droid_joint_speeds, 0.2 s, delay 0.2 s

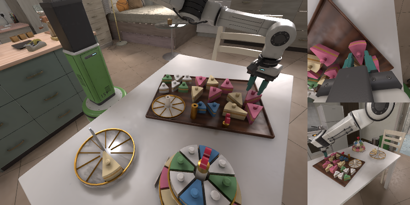R joints -44 62 72 42 -59 -80 -71, 916 192 73, 0 0 -100, 97 -26 0, 34. Torso joints 490. Base. Camera 894 -450 484, -50 56 -66, 80 60 -10

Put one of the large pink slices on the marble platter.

[0.01, 0.00, 0.00, -0.02, 0.00, 0.01, 0.01, 0.84, 0.000, 0.000, 0.000, 0.00]
